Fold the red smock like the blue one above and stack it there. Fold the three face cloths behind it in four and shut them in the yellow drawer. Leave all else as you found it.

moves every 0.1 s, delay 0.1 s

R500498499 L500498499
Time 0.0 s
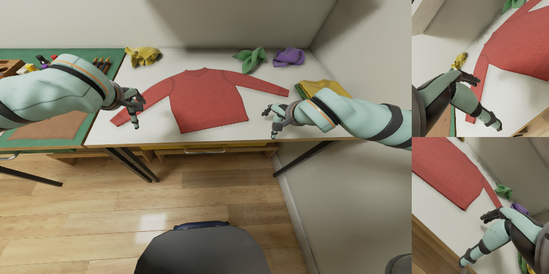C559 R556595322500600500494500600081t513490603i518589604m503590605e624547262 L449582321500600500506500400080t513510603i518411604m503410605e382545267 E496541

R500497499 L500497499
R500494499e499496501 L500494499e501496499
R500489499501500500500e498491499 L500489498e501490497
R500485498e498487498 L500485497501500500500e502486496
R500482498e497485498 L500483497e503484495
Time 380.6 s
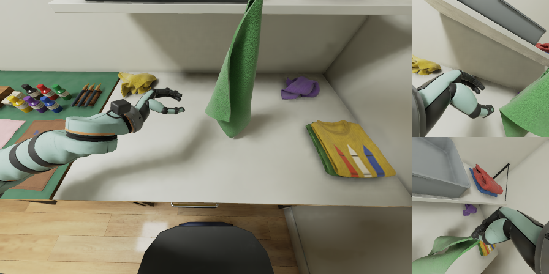C558 R519512326501600499584500554000t509538603i517533602m503544606e558479268 L481566319591534523525500403037t512485604i518436605m504436605e380571262 E500541

hold
hold
hold
hold
hold
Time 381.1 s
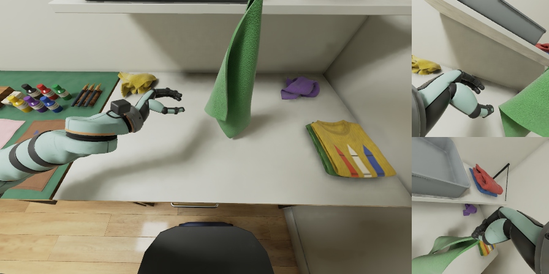C558 R519512326501600499584500554000t509538603i517533602m503544606e558479268 L481566319591534523525500403037t512485604i518436605m504436605e380571262 E500541

hold
hold
R510498500500499501500e506500499 L497498499500501502500
R519498502e513499497 L492498499500501504500
R525498503501498500500e519501500 L490498498500502506500
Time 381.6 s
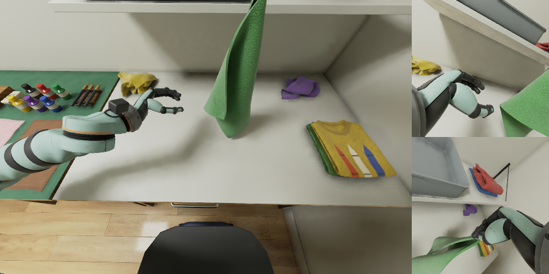C558 R522512326500600499584500555000t509538603i517533602m503544606e559478267 L480566319591536522524500403037t512485604i518436605m504436605e379569262 E500541

R528498504501497500500 L488498499500503508500
R531498505500496500500 L486498499500503508500
R533497505500496500500 L486498499500503508500
R533499505500497500500 L485498500500503508500
R532502505500497500500 L485498500500503509500
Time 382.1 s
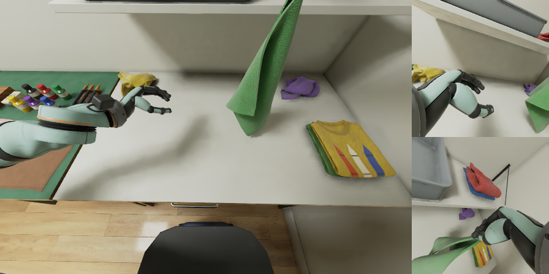C558 R538512329500600500580500560000t509538603i517533602m503544606e573480266 L472567319585549518519503402037t512485604i518436605m504436605e373556257 E500541

R529504505500497500500 L485498499500503509500
R527508504500497499500 L485498499500504508500
R521513503501497499500 L485499499500504508500
R514517502501497500500 L485498499500503509500
R504520501500497500500e512515508 L485498499500503509500
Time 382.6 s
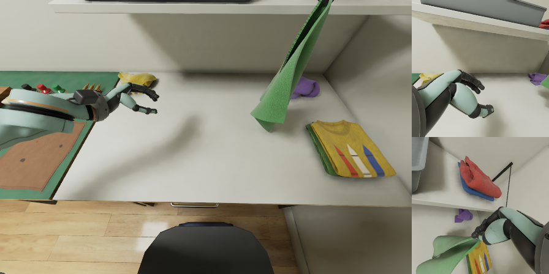C558 R551518332500600501576500565000t509538603i517533602m503544606e587486266 L462567319577562513511506401037t512485604i518436605m504436605e369543250 E500541

R496523499500497500500 L485499499500503508500
R490525498 L485500500500503508500
R485525497500498500500 L486500499501503509500
R483526496 L487500498501503509500
R483526496500498501500 L487500499501503508500
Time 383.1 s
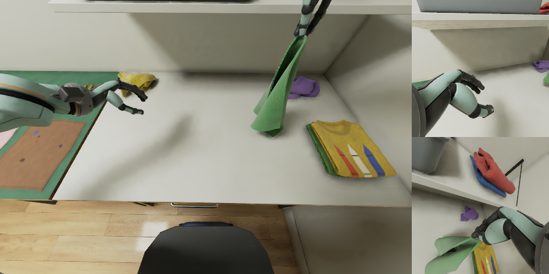C558 R547532332500600500573499568000t508539603i517532601m503544606e590491270 L454568319567574509504508400037t512485604i518436605m504436605e368534245 E500541

R482524496500497501500 L487500500501503508500
R481523496500497500500 L487501499501503508500
R480522495500497500500t511536475i498485489 L487501499501503508500
R479522495500497501500 L487501499501503509500
R479521495500498501500 L487500499501503509500
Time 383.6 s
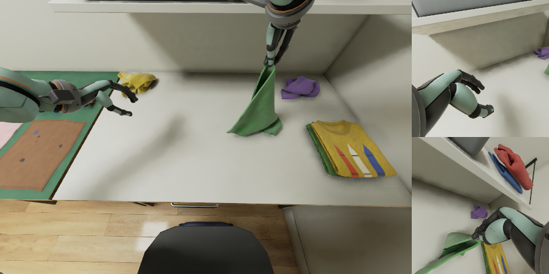C558 R536546330500600500570499572000t508539602i516530600m503545606e585494275 L446569320555583507497510401037t512485604i518436605m504436605e368529241 E500541

R479521495500497500500t511535475i498484488 L487500498501503508500
R479521495500497500500 L487501498501503508500
R479522495500497501500 L488501499500503509500
R479522495500496501500e485513514 L488501499500503509500
R479521495500496501500e485514514 L487501499501504508500
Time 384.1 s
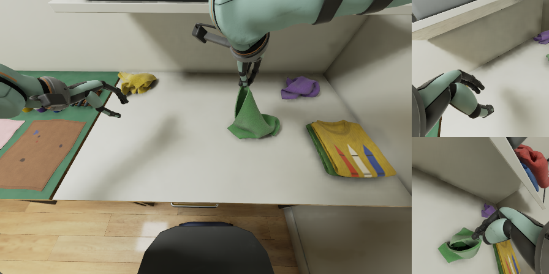C558 R523559328500600500566500575000t508540602i516530600m503546606e576497282 L438571319541591505489510401037t512485604i518436605m504436605e368526238 E500541

R479520494500495500500e483513513 L487501499501504508500
R478520494500495500500 L488501499501503508500
R478520494500495501500 L489502500501504508500
R478521494500494501500 L489502500500506507500
R478521494500494501500 L489503501500506506500
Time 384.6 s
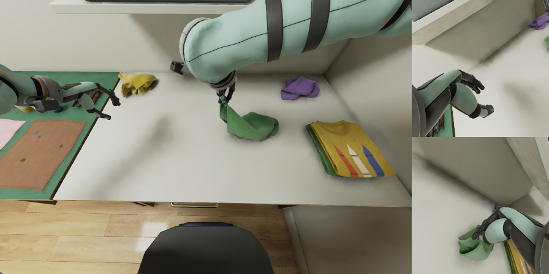C558 R510572326500600500558500581000t508540602i516530600m503546606e567504288 L430573320528596504480510403037t512485604i518436605m504436605e369525237 E500541

R478520494500495500500 L489503501500506506500
R478520495501495500500 L489503500500506507500
R478520494501494501500 L490503500500506507500
R478519494500494501500 L490503501500506506500
R477520494500493501500 L490503501500506506500
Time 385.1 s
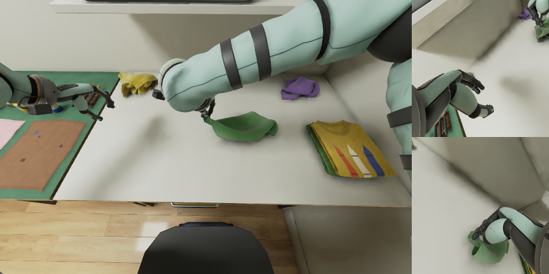C558 R497584323500600500549500587000t508540602i516528599m503546606e556511293 L423576321516599501467506406037t512485604i518436605m504436605e369525237 E500541

R477520494500492501500i498488490 L489504501500506507500
R478519494500492501500i498488491e484523506 L490503501500506507500
R478518493501492501500e485523505 L491503500500507506500
R480516494501492501500 L491503500500506506500
R482513495500493500500 L492502500500505505500
